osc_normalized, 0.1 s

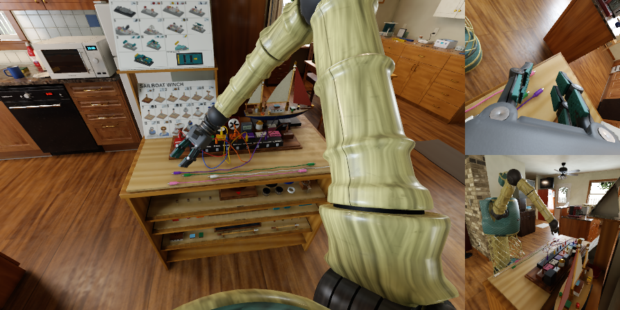R 732 -147 122, 0 77 -64, 91 26 31, 46. Base. Head -29 39. Camera 125 -42 619, 67 -38 -64, -49 -87 0

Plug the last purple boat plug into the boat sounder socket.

[0.012, 0.030, -0.025, -0.003, 0.059, -0.087, 0.17, 0.000, 0.000, 0.000, 0.000, 0.000]
